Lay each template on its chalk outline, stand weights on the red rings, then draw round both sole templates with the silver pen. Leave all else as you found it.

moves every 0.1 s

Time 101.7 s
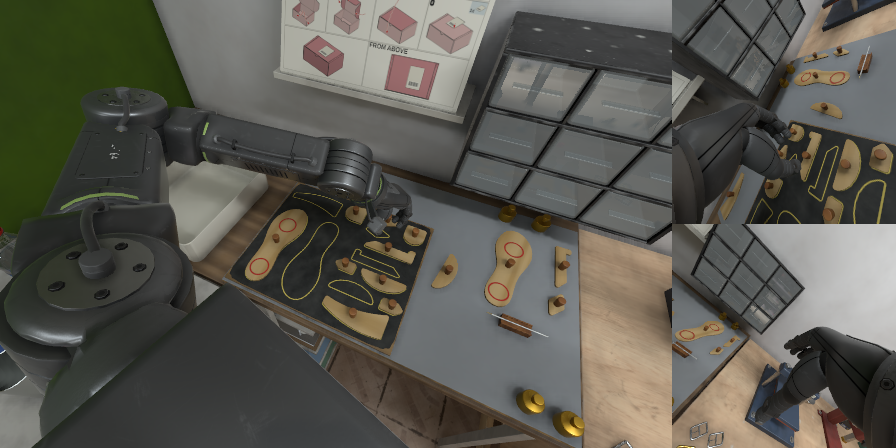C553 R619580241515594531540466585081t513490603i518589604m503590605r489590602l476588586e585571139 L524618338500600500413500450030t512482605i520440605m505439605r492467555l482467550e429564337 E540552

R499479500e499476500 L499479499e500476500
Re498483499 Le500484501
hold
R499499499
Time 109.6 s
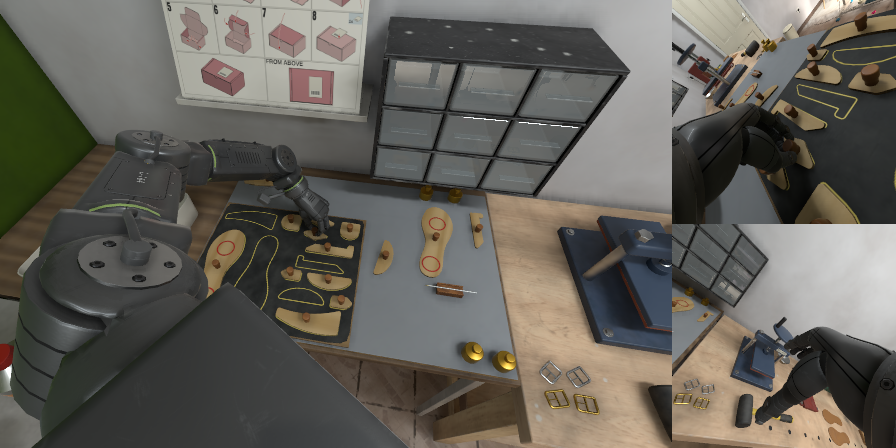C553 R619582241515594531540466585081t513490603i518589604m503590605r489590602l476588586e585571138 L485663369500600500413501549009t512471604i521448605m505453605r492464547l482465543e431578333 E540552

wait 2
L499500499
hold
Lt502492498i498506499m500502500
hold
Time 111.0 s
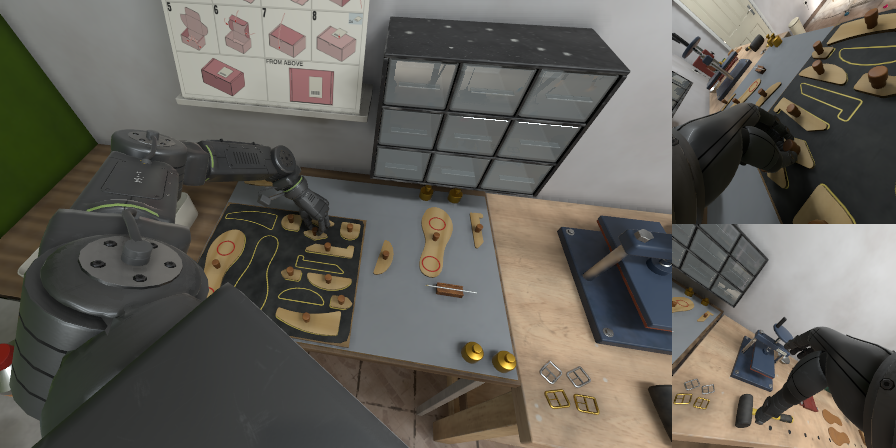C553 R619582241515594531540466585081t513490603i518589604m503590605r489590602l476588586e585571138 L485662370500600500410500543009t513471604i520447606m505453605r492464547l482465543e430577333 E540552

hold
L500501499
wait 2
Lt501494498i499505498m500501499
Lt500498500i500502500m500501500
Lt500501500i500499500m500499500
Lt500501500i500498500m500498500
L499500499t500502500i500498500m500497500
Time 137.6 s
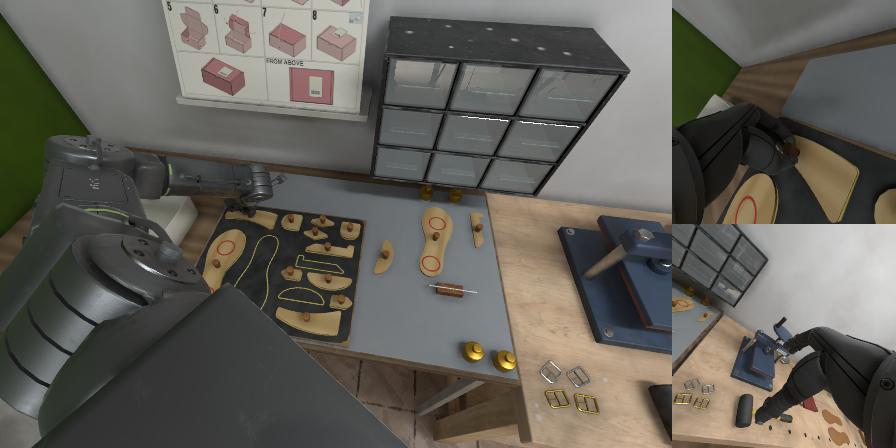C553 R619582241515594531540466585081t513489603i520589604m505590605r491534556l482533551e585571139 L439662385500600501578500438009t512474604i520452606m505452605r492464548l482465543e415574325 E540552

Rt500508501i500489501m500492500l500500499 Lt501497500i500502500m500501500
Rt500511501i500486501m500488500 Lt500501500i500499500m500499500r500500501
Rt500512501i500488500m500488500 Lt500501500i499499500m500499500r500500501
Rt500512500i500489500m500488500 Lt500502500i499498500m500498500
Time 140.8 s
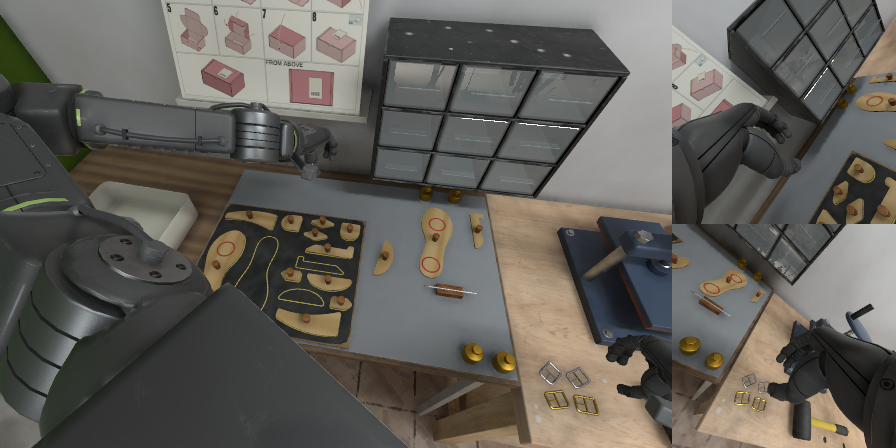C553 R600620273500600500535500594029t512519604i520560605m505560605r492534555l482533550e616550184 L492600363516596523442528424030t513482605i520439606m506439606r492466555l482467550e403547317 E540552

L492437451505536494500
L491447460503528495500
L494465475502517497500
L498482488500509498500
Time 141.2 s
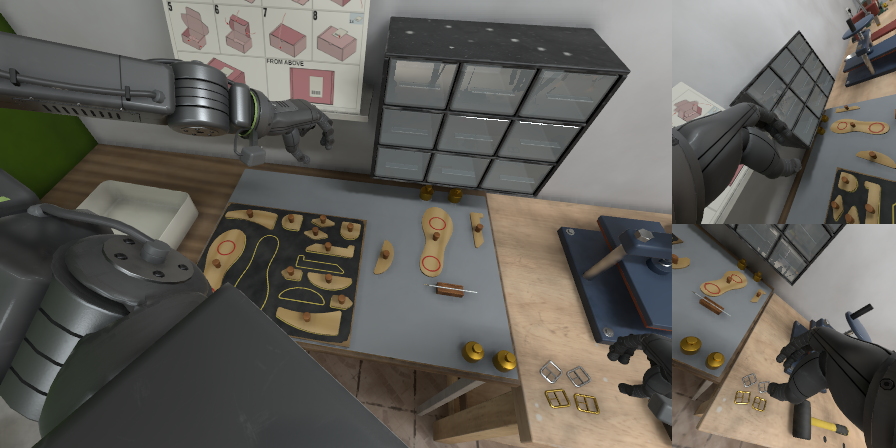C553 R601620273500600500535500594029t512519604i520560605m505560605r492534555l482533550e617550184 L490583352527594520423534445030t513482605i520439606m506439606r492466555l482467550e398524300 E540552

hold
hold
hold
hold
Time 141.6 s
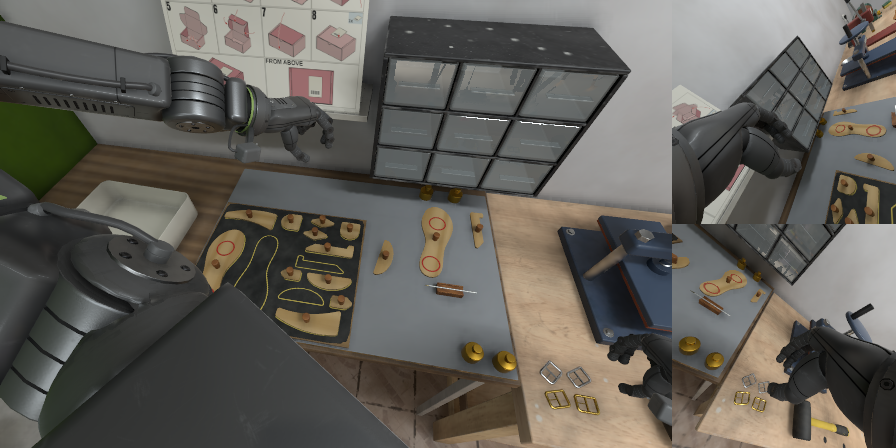C553 R601620273500600500535500594029t512519604i520560605m505560605r492534555l482533550e616550184 L490583351528594519423534446030t513482605i520439606m506439606r492466555l482467550e398521298 E540552

hold
hold
L500499498
R500500499 L500499498
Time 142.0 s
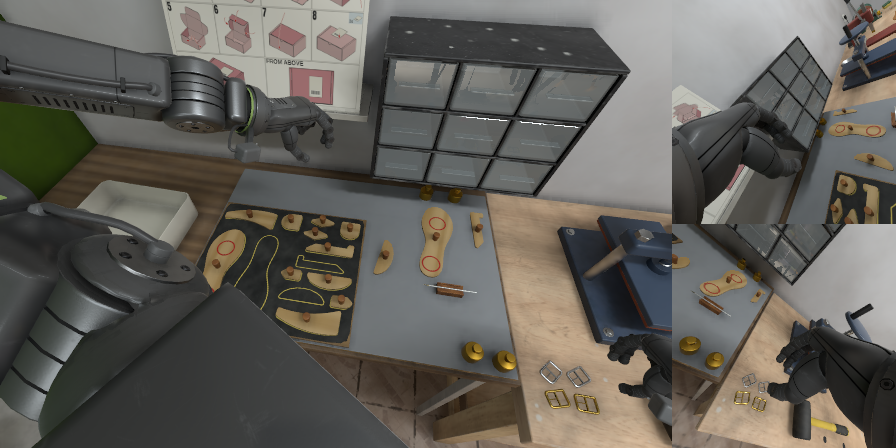C553 R601620273500600500535500594029t512519604i520560605m505560605r492534555l482533550e617550184 L490582351528594519423534446030t513482605i520439606m506439606r492466555l482467550e398521298 E540552

hold
hold
hold
B500500505
B500500513
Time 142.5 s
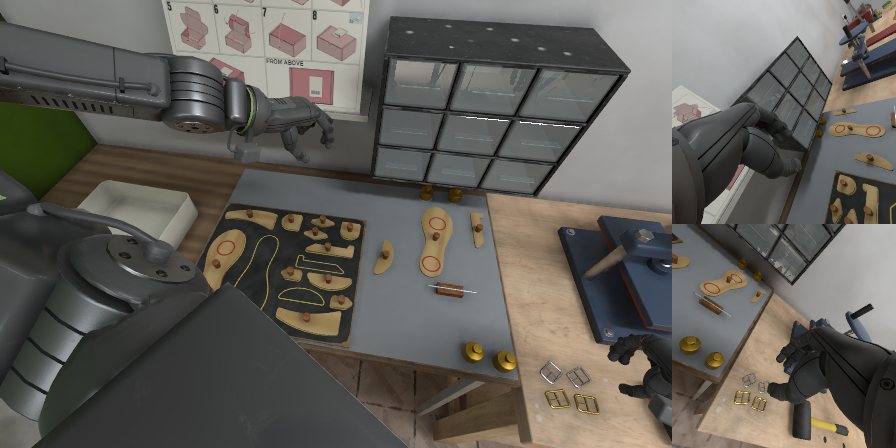C553 R601620273500600500535500594029t512519604i520560605m505560605r492534555l482533550e616550184 L490582351528594519423534446030t513482605i520439606m506439606r492466555l482467550e398520298 E540552

B500499523
L499500499 B500499532
B500499541
B500499550
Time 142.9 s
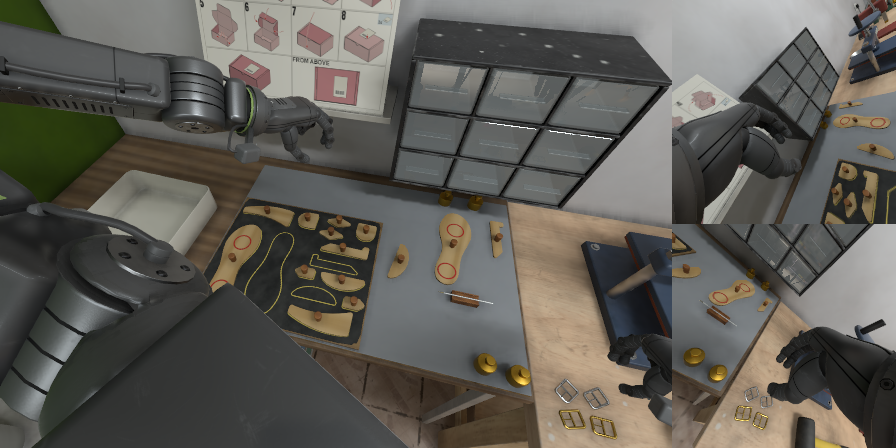C553 R601620273500600500535500594029t512519604i520560605m505560605r492534555l482533550e616550184 L490582351528594519423534446030t513482605i520439606m506439606r492466555l482467550e398521298 E540552

B500499558
B500499565
B500498570
B500498576
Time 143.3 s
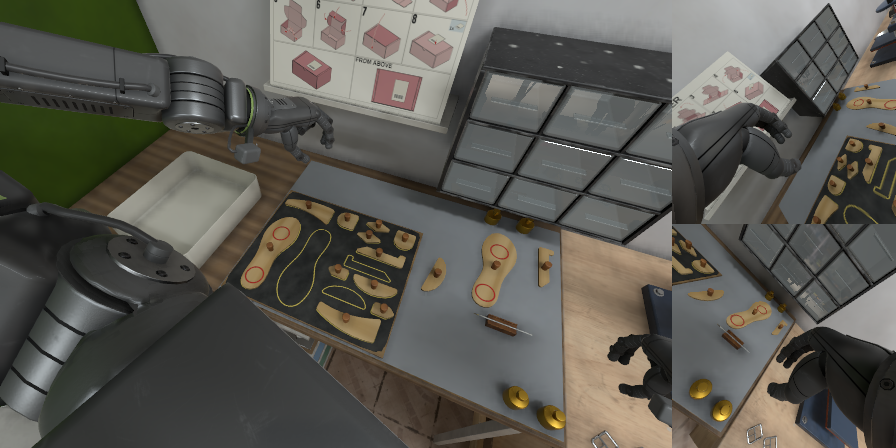C553 R601620273500600500535500594029t512519604i520560605m505560605r492534555l482533550e617550184 L490582351528594519423534446030t513482605i520439606m506439606r492466555l482467550e398521298 E540552

R500499498 B501498580
B501498583
B500498585
B500499586
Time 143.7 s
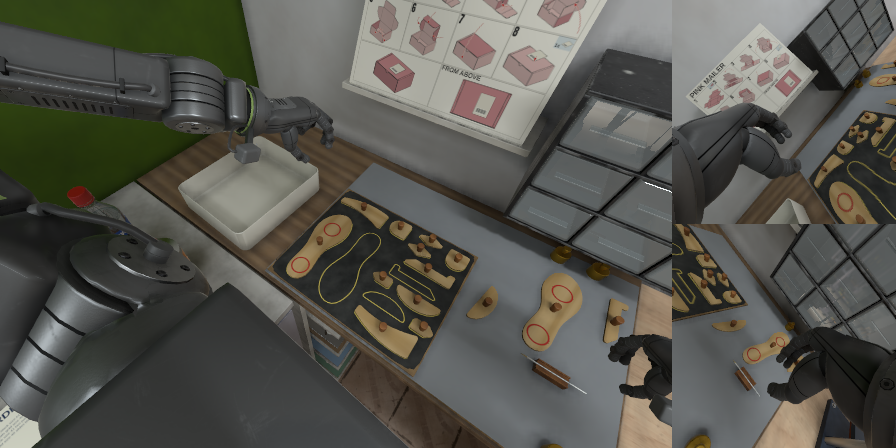C553 R601620273500600500535500594029t512519604i520560605m505560605r492534555l482533550e616550183 L490582351528594519423534446030t513482605i520439606m506439606r492466555l482467550e398521298 E540552

B500498586
B500498585
B500498582
B501499578
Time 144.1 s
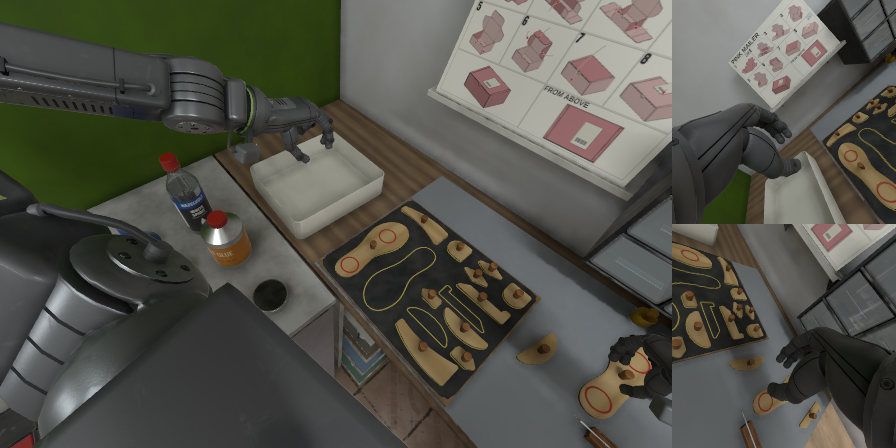C553 R601620273500600500535500594029t512519604i520560605m505560605r492534555l482533550e617550183 L490582351528594519423534446030t513482605i520439606m506439606r492466555l482467550e398521298 E540552

R500500499 B500498573
B500498568
B500499562
B501499554
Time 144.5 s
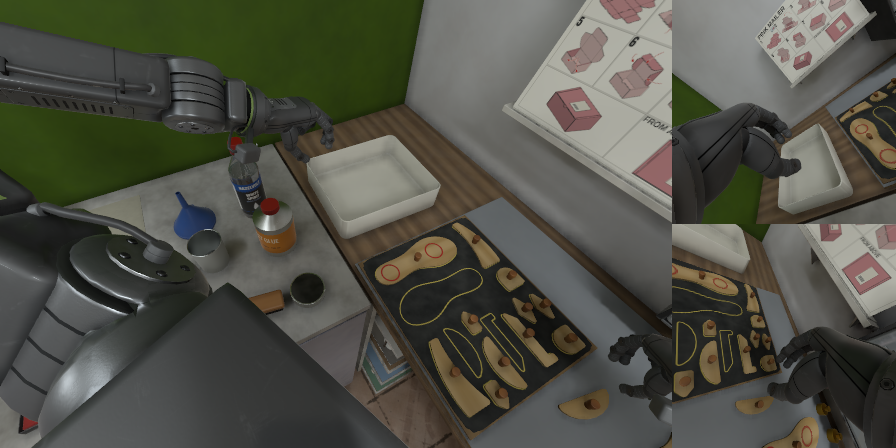C553 R601620273500600500535500594029t512519604i520560605m505560605r492534555l482533550e616550184 L490582351528594519423534446030t513482605i520439606m506439606r492466555l482467550e398521298 E540552

B500499546
B500499537
B500500528
B500500518
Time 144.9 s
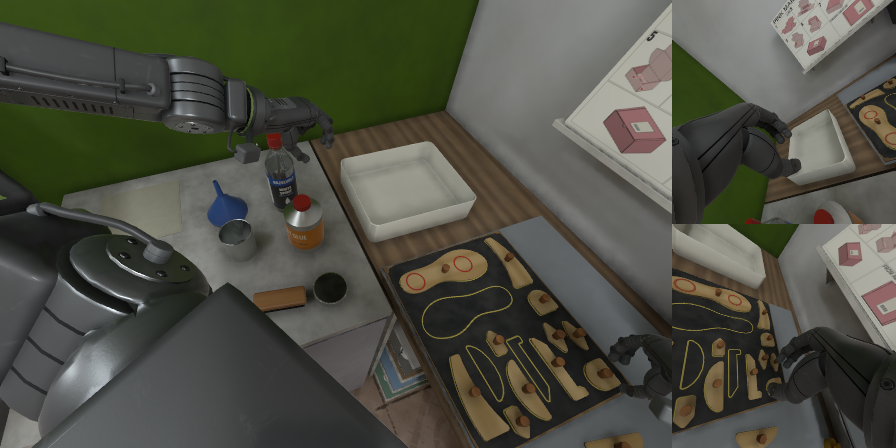C553 R601620273500600500535500594029t512519604i520560605m505560605r492534555l482533550e617550184 L490582351528594519423534446030t513482605i520439606m506439606r492466555l482467550e398521298 E540552

B500500509
hold
hold
E499500
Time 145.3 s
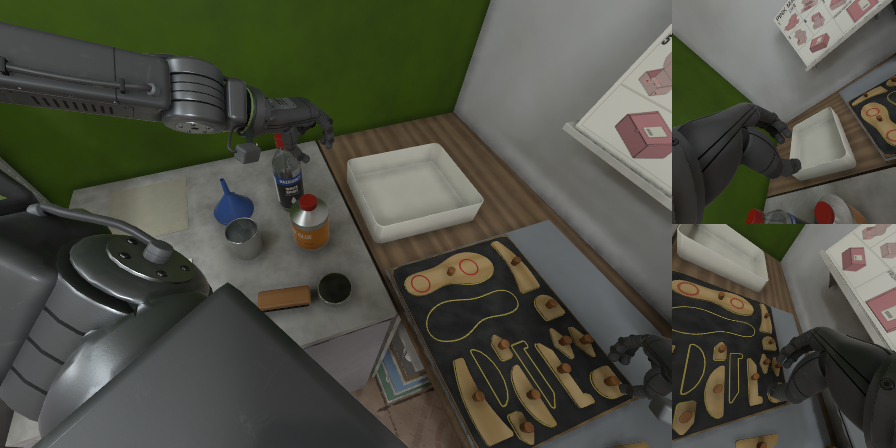C553 R601620273500600500535500594029t512519604i520560605m505560605r492534555l482533550e617550184 L490582351528594519423534446030t513482605i520439606m506439606r492466555l482467550e398521298 E540552

E489500
E466501
E435503
E402505
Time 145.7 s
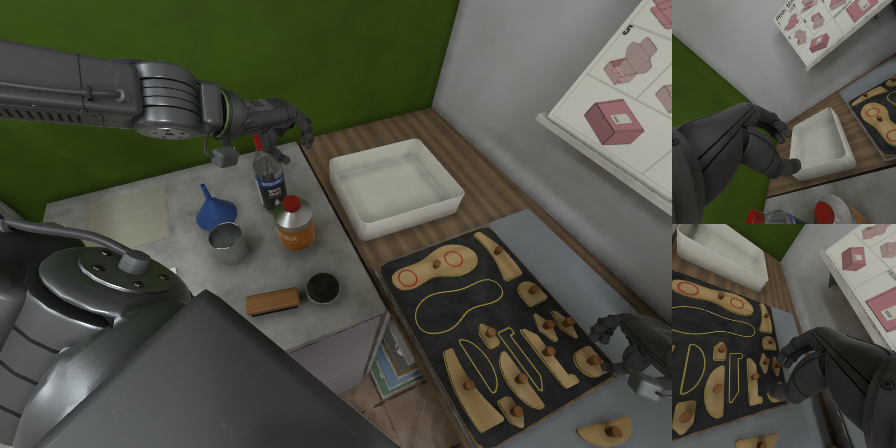C553 R596620284500600500525500597029t512519604i520560605m505560605r492534555l482533550e621550197 L477582349526594522429534438030t513482605i520439606m506439606r492466555l482467550e391521287 E534552

E373507
E352508
E340508
E339508
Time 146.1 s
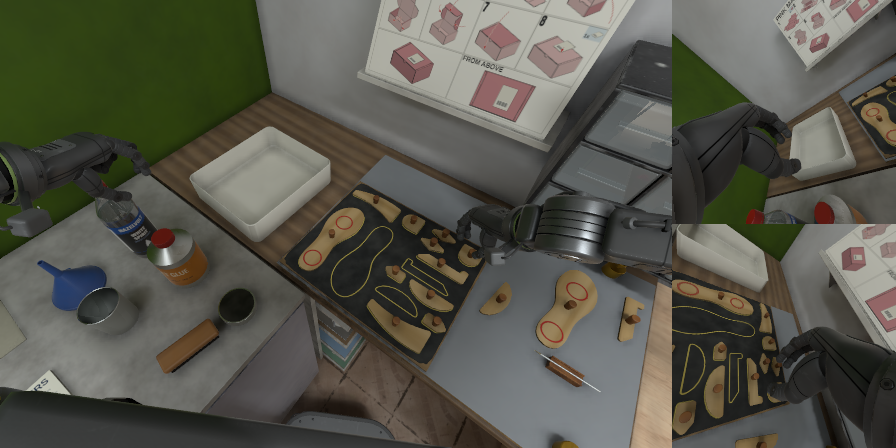C555 R552619328500600500469500595029t512519604i520560605m505560605r492534555l482533550e619550268 L416582320510594532473534410030t513482605i520439606m506439606r492466555l482467550e377520221 E502554

E348507
E367507
E394505
E428504
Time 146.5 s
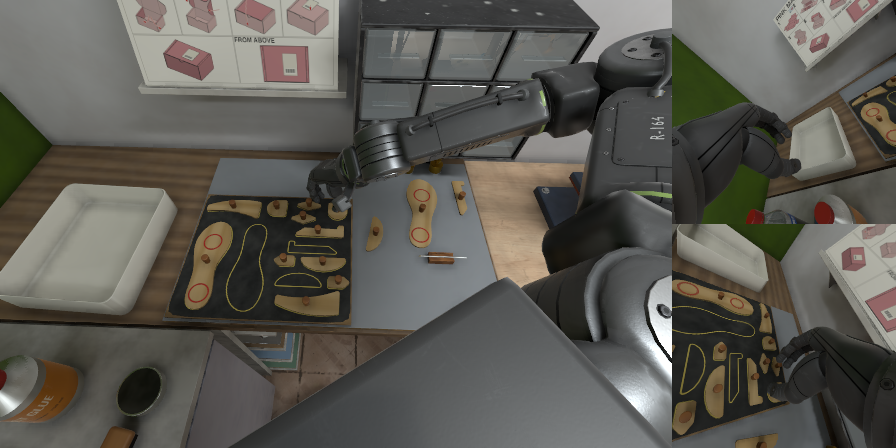C556 R488619341500600500421500562029t512519604i520560605m505560605r492534555l482533550e578549329 L380581260490594533527534410030t513482605i520439606m506439606r492466555l482467550e402519156 E468556

hold
hold
hold
hold
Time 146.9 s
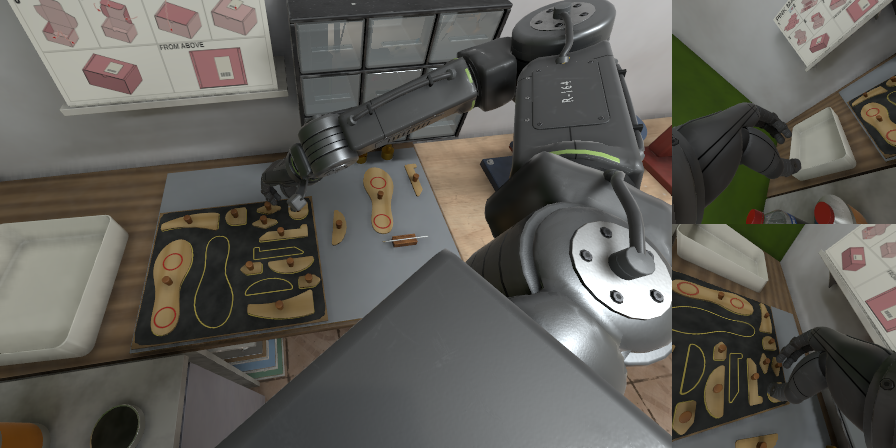C557 R473619339500600500414500550029t512519604i520560605m505560605r492534555l482533550e564549339 L377581243486594531540534415030t513482605i520439606m506439606r492466555l482467550e413519144 E460556

hold
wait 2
R517506506500505501500i500501500
R534512513501510501500
R554520521501518502500
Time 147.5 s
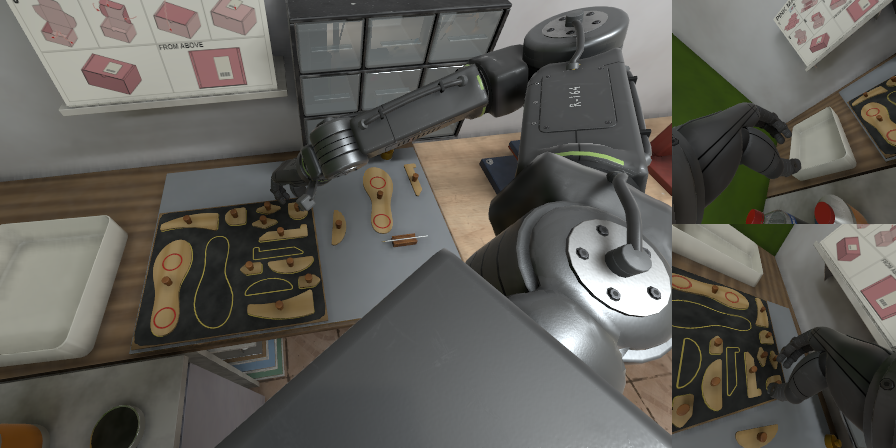C557 R480621342500600501417499556029t512518604i520561605m505560605r492534555l482533550e568550338 L378581243486594531540534415030t513482605i520439606m506439606r492466555l482467550e414519144 E460556

R567525526502524503500
R574528530503530503500
R576529531504533503500
R575529531504536502500
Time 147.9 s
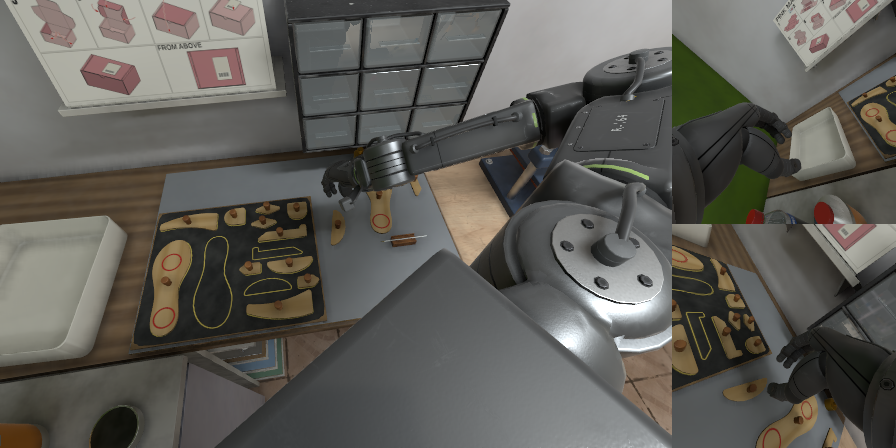C557 R503630352496600504441494580030t512518604i520561605m505560605r492534555l482533550e585555327 L377581243486594531540534415030t513482605i520439606m506439606r492466555l482467550e413519144 E460556

R574529531505538502500
R574529530505539501500
R575529530505539501500
R575529531505538501500
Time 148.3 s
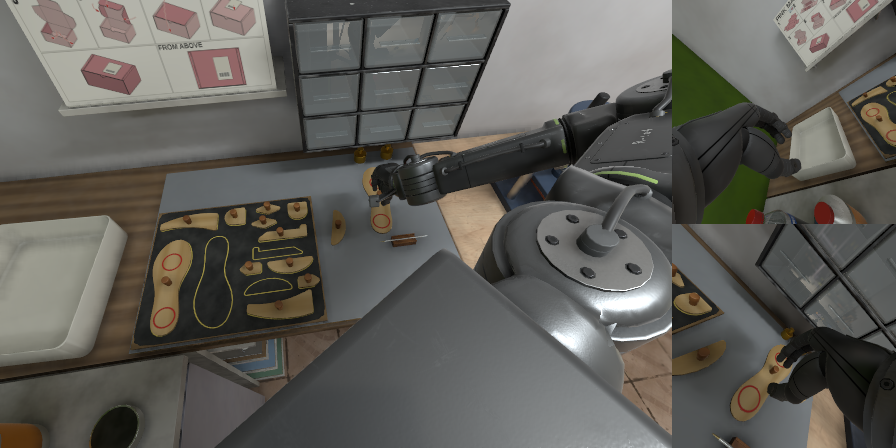C557 R528640363498599510481489598030t512518604i520561605m505560605r492534555l482533550e593556319 L377581243486594531540534415030t513482605i520439606m506439606r492466555l482467550e413519144 E460556

R575529532506537500500
R573530534506535499500
R568530537505532499500
R549530549504528499500
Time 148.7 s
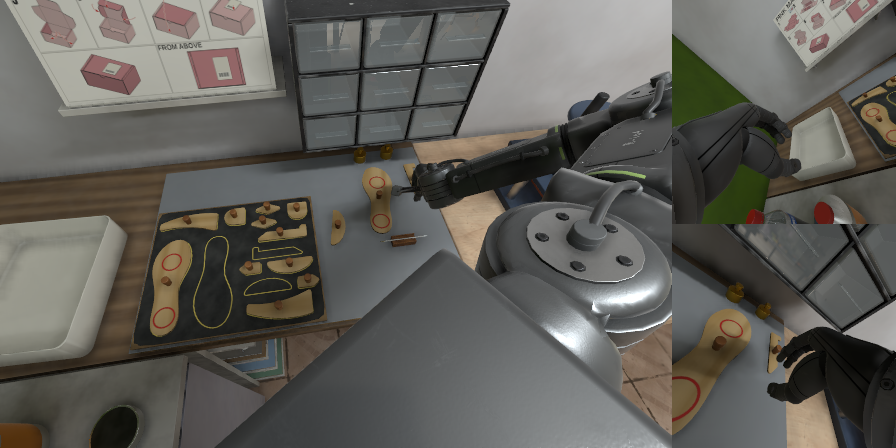C557 R552651374503599516520484597030t512518604i520561605m505560605r492534555l482533550e593556319 L377581243486594531540534415030t513482605i520439606m506439606r492466555l482467550e413519144 E460556

R528528560504523499500
R507521562503515499500
R496512556
R493505536
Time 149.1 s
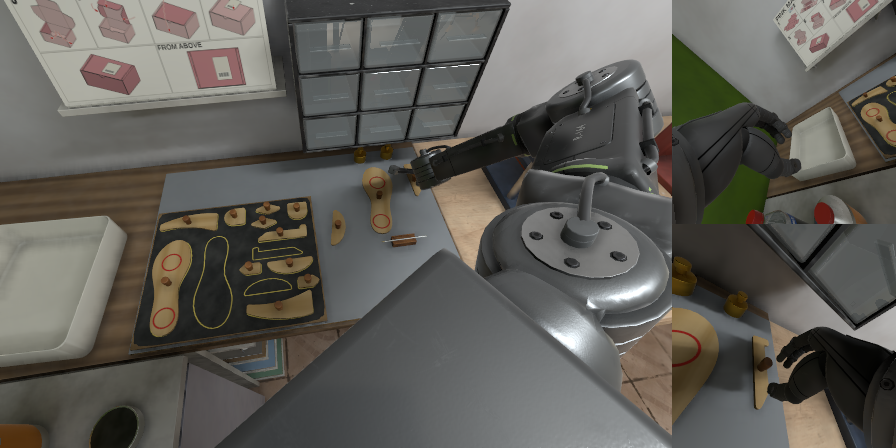C557 R557658394507598517536481591030t512518604i520561605m505560605r492534555l482533550e581561329 L377581243486594531540534415030t513482605i520439606m506439606r492466555l482467550e413519143 E460556

R495501518
hold
hold
hold
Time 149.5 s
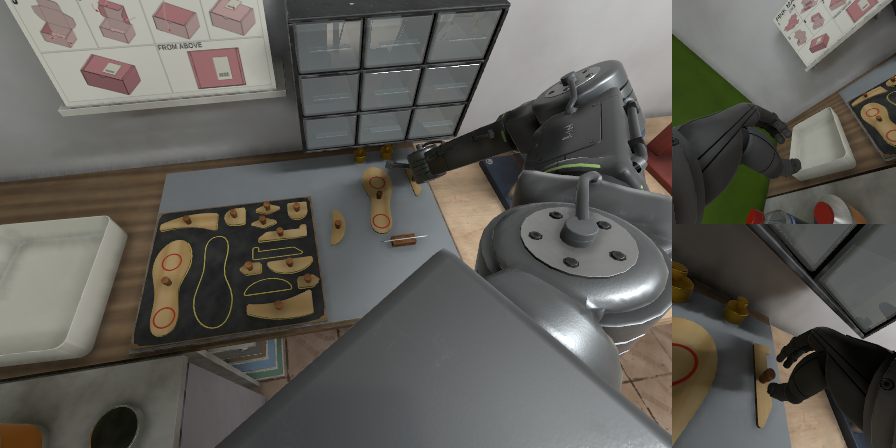C557 R556658397507598518536481591030t512518604i520561605m505560605r492534555l482533550e578562331 L377581243486594531540534415030t513482605i520439606m506439606r492466555l482467550e413519144 E460556

hold
hold
hold
R499499499
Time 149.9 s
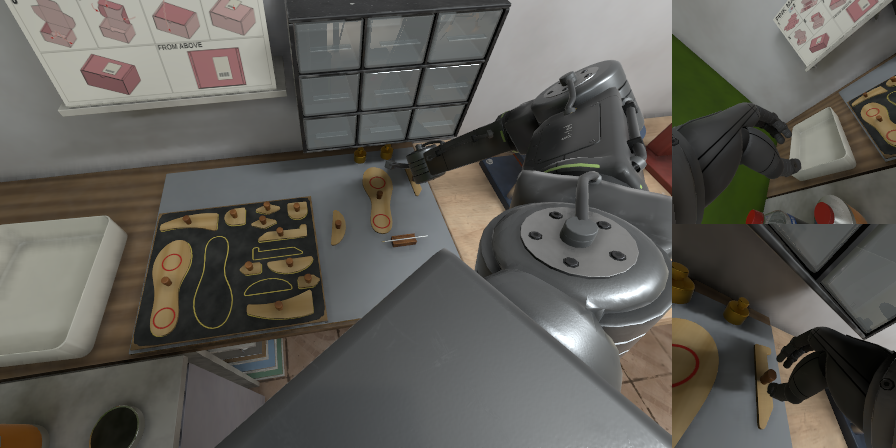C557 R556658397507598518536481591030t512518604i520561605m505560605r492534555l482533550e578562331 L377581243486594531540534415030t513482605i520439606m506439606r492466555l482467550e413519144 E460556

R499499499
hold
hold
R499506501t500501500i500498500m500499500
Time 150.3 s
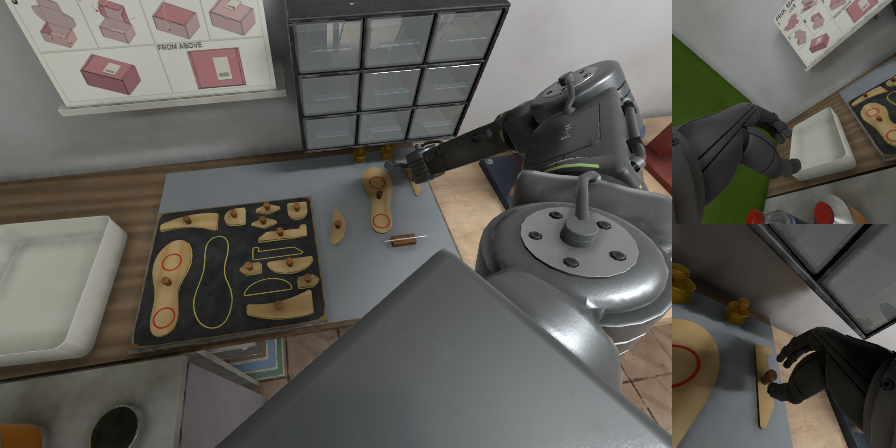C557 R555658397507598518536481591030t512518604i520561605m505560605r492534555l482533550e577563331 L377581243486594531540534415030t513482605i520439606m506439606r492466555l482467550e413519144 E460556

R499512502t500505500i500495500m500495500
R500514502i500495500
R501511501t500504500i500495500m500495500
R501506500t500504500i500495500m500495500
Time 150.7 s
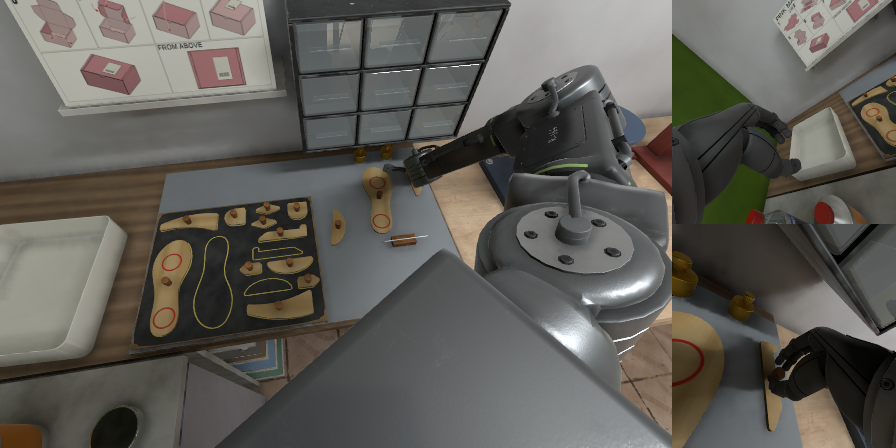C557 R555662398507598518536481591019t512523604i520555605m505555605r492534555l482533550e575565332 L377581243486594531540534415030t513482605i520439606m506439606r492466555l482467550e413519144 E460556

Ri500495500m500495500
R500500499t500503500i500494500m500495500
Rt500504500i500494500m500495500
Rt500499500i500494500m500500499
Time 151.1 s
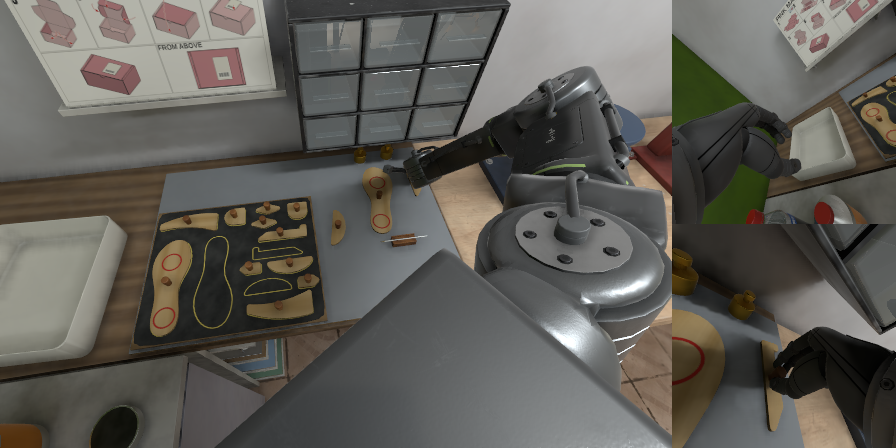C557 R555663398507598518536481591012t512525605i520549606m505550606r492534555l482533550e574565333 L377581243486594531540534415030t513482605i520439606m506439606r492466555l482467550e413519144 E460556

Rt500503499i500498499m500498499
Rt501508498i499497498m500496498r500500498l501500498
hold
Rr500500497
Rl500500498
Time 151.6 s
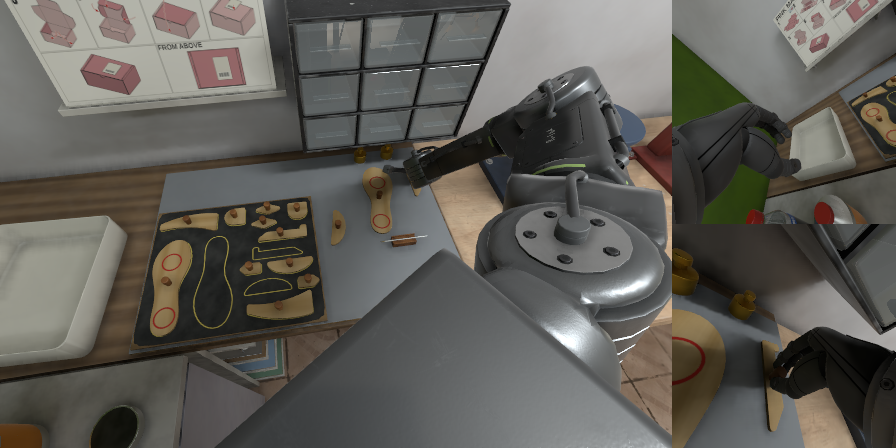C557 R555663398507598518536481591011t512526604i520549605m506550605r492534553l482533548e574565333 L377581243486594531540534415030t513482605i520439606m506439606r492466555l482467550e413519144 E460556

Rr500500498
Rr500500498l500500498
Rr500500498l500500498
Ri499496499
R501499499r500501498l500501498
Rt501508498
hold
Rr500501499l500501499
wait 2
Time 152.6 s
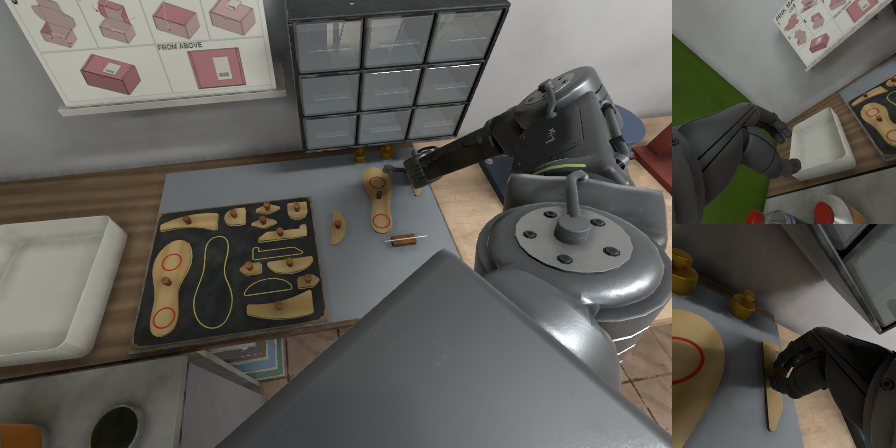C557 R555663398507598518536481591011t513526604i520549606m506550605r492535548l482535544e574565333 L377581243486594531540534415030t513482605i520439606m506439606r492466555l482467550e413519144 E460556

R502497485t501509498m499496499r500501499
R505493469500499500500
R507481451500495500500i499495498m500495498
R503470442500490500500t501509497l500500499
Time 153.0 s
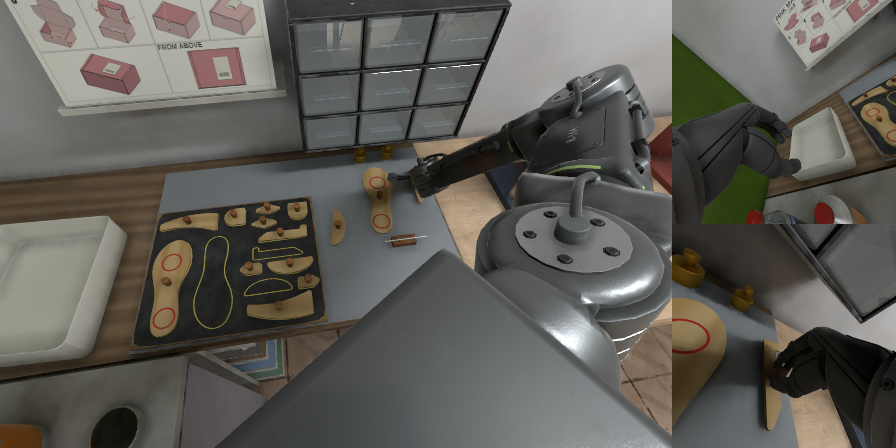C557 R557660387507598518534481592010t513526605i520549605m505550605r492536548l482535544e580563329 L377581243486594531540534415030t513482605i520439606m506439606r492466555l482467550e413519143 E460556

R483467443500483500500
R460472449500476500500
R440483457499470500500
R430491463499467500500
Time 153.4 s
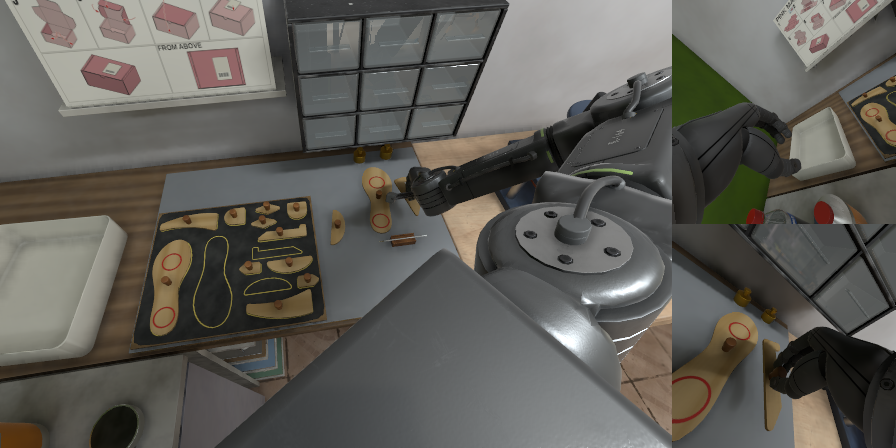C557 R543651371502598519507481598011t513526604i520549605m506550605r492536548l481535543e590558322 L377581243486594531540534415030t513482605i520439606m506439606r492466555l482467550e413519144 E460556

R425497467499464501500
R424499468500462501500
R424500467500460501500
R425499467500459501500e475508519
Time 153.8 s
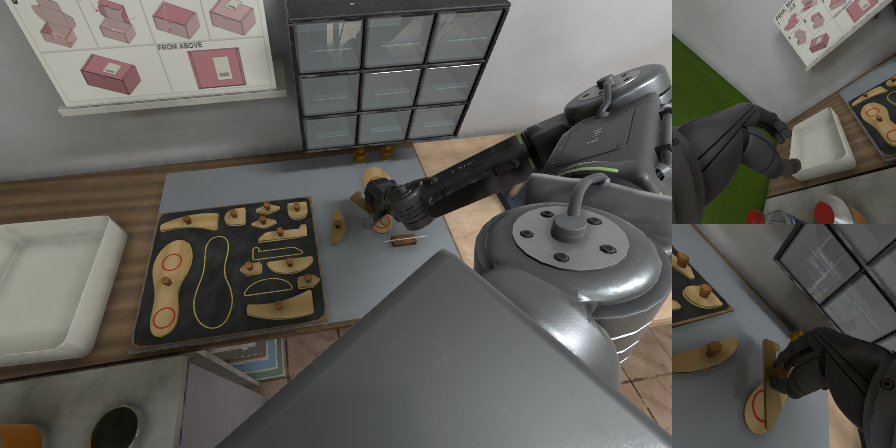C557 R518651361494598518466481592011t513526604i520549605m506550605r492536548l481535543e585561326 L377581243486594531540534415030t513482605i520439606m506439606r492466555l482467550e413519144 E460556

R425499467500459501500
R424499468500460501500
R424500468499462500500
R424500468499463500500e453508524
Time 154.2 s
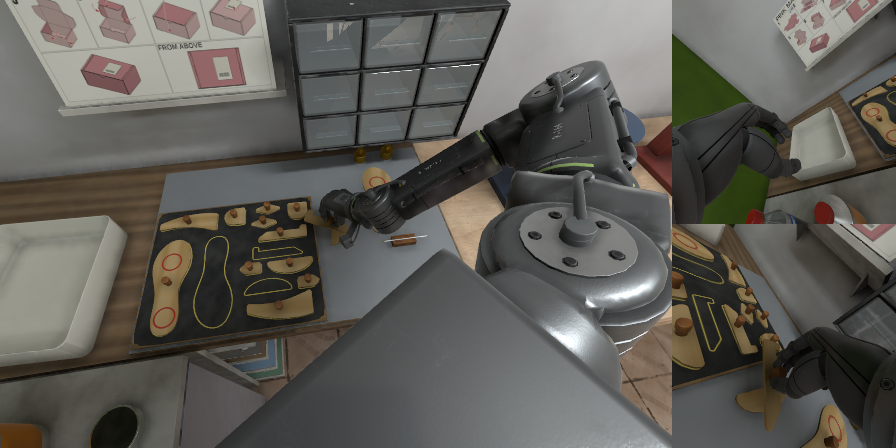C557 R492651350487598513429481568011t513526604i520549605m506550605r492536548l481535543e575564333 L377581243486594531540534415030t513482605i520439606m506439606r492466555l482467550e413519144 E460556

R424502468500466501500e446508524
R427505469500469501500e440508522
R437515473500476501500e443514516
R452523479500484500500
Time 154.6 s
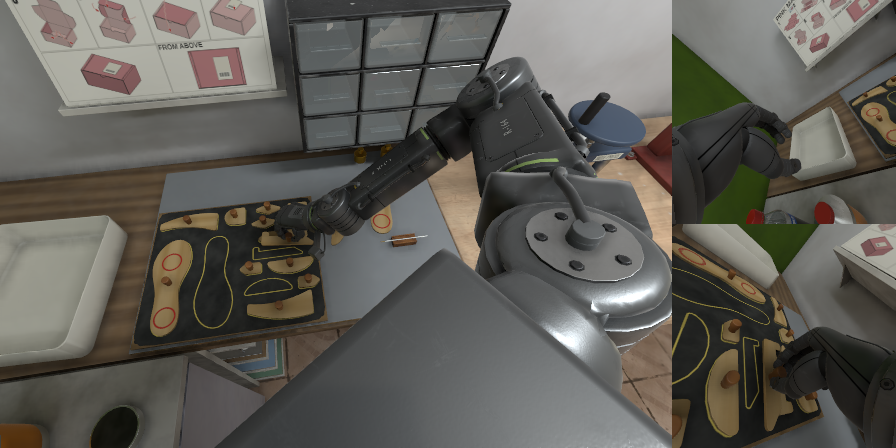C557 R469654341483598508411481541010t513526604i520549605m506550605r492536548l481535543e557566340 L377581243486594531540534415030t513482605i520439606m506439606r492466555l482467550e414519144 E460556

R472525487500491500500
R488520493
R498513497
R501509499
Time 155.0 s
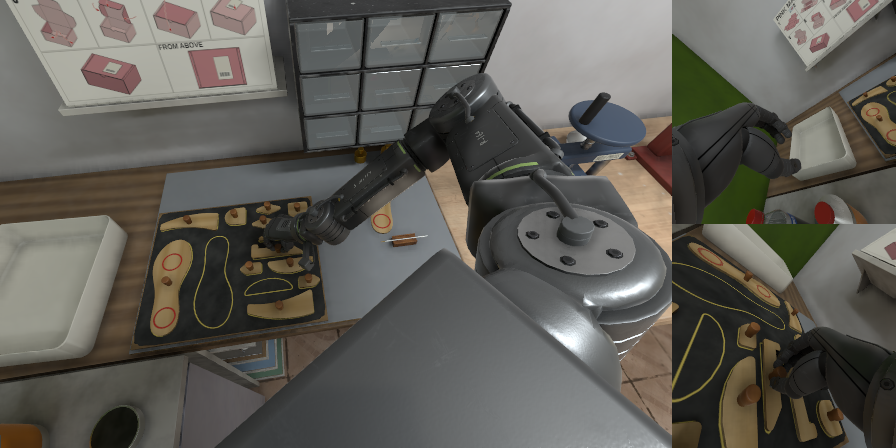C557 R464660338482598507409481536010t513526604i520549605m506550605r492536548l481535543e548572341 L378581243486594531540534415030t513482605i520439606m506439606r492466555l482467550e414519144 E460556

hold
hold
hold
R501499500
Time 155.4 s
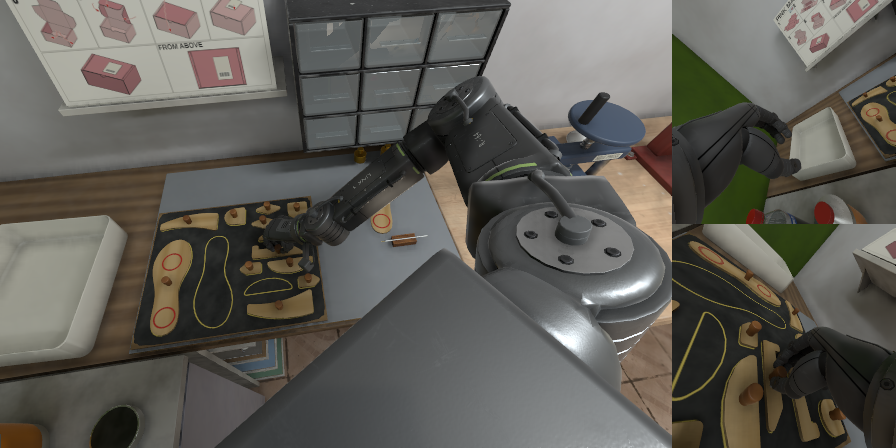C557 R464661338482598507409481536010t513526604i520549605m506550605r492536548l481535543e548573341 L377581243486594531540534415030t513482605i520439606m506439606r492466555l482467550e414519144 E460556

R501498500
R501498500500499501500
R501498500500498501500
R502499500500497500500i500496499r500501499
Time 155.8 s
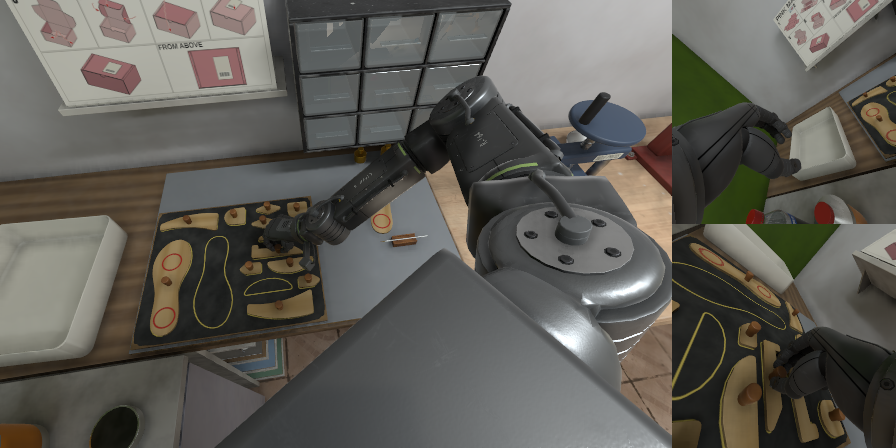C557 R464661338482598506408481535010t513526604i520549605m506550605r492536548l481535543e549573341 L377581243486594531540534415030t513482605i520439606m506439606r492466555l482467550e414519144 E460556

R502499500500497500500
R502501500
R501502499
R501502499
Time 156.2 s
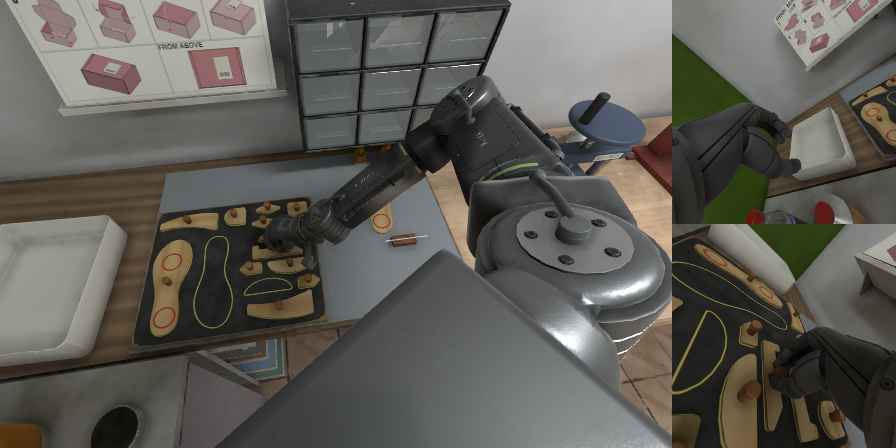C557 R464661338482598506407481533010t513526604i521549605m506550605r492537547l481535543e549573341 L377581243486594531540534415030t513482605i520439606m506439606r492466555l482467550e414519144 E460556

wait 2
Rt500504499i499498499m500498499
Rt500499500i500499500m500499500
Ri500501500m500501500
Rt500498500i500502500m500502500
Rt500498500i500503500m500502500
